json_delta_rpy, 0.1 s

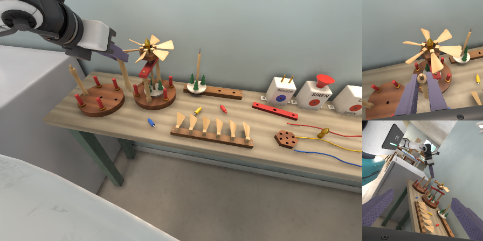R 327 -279 264, 8 99 -7, 90 -4 43, 128. L 479 379 233, 73 10 -68, 14 -99 0, 19. Base. Head 24 49. Camera 141 32 465, 60 27 -75, 41 -91 0

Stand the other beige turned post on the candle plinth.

{"left": {"position": {"x": 1.2, "y": 22.0, "z": -8.7}, "rotation": {"roll": -0.3, "pitch": 0.1, "yaw": 0.7}, "grip": 0.00}}
